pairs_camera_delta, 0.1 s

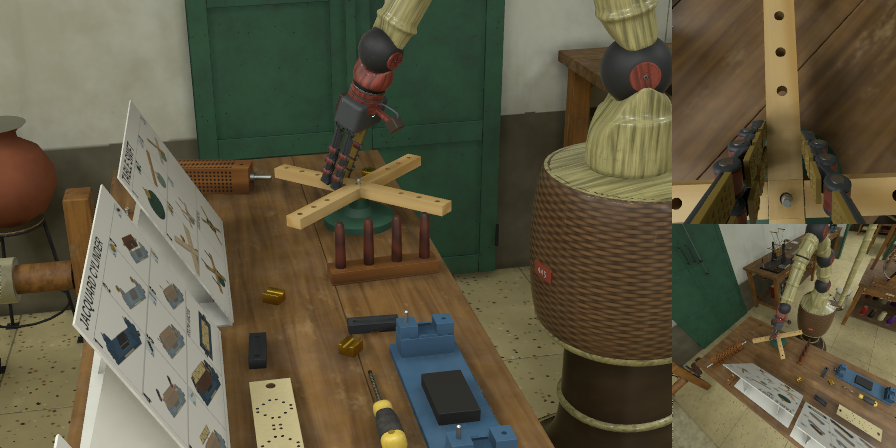R 7 -98 1916, -27 78 57, 60 -33 73, 31. Base. Camera 1536, -3 -92 -39

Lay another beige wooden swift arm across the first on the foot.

position x=+0 y=+0 z=+0 rotation rx=+0.1 ry=+0.0 rz=+0.1 grip=-16 | base forward=+0 left=+0 turn_left=+0.0
